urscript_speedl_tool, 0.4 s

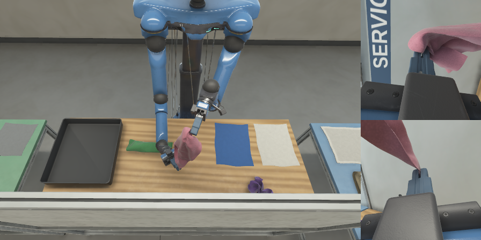R -4 997 345, 45 -47 -76, -86 0 -51, 2. L 64 724 403, -36 25 -90, 9 97 24, 2. Base. Camera 1278, 1 84 54, 100 -1 0

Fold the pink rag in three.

speedl(in_tool([0.015, 0.009, -0.002, 0.04, -0.03, -0.08]), a=5) # right
rq_move(255) # right
speedl(in_tool([-0.016, 0.009, -0.006, 0.00, 0.01, 0.00]), a=5) # left
rq_move(251) # left
set_base([0.000, 0.000, 0.000])
